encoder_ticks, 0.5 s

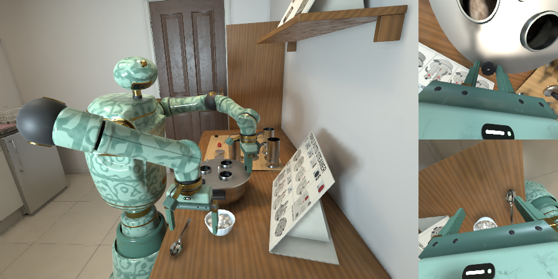R joints 6 118 -11 124 -94 74 -76, 364 -421 961, 0 0 -100, -99 10 0, 110. L joints 107 -1 -103 65 -107 98 44, 542 -37 945, 0 -1 -100, -17 99 -1, 36. Torso joints 277. Base. Camera 474 -916 1388, -10 94 -33, 99 8 -6
2118,3386,1923,3460,977,2889,1180,110,3269,2040,880,2791,829,3158,2550,36,277,0,0,2048

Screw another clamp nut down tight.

2118,3386,1923,3460,977,2889,1180,110,3244,2045,923,2789,768,3197,3293,36,277,0,0,2048
